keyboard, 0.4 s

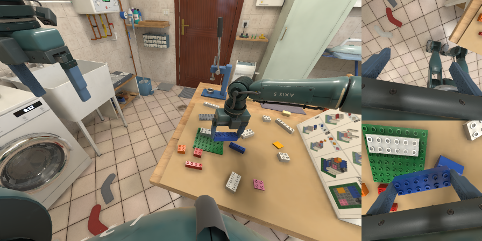R 182 403 366, 0 100 0, 100 0 2, 94. L -274 153 269, 0 100 0, 99 0 -16, 110. Base. Camera 489, 0 66 75, 100 0 0

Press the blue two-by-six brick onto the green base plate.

R> a50 f18 w5 e14 x10
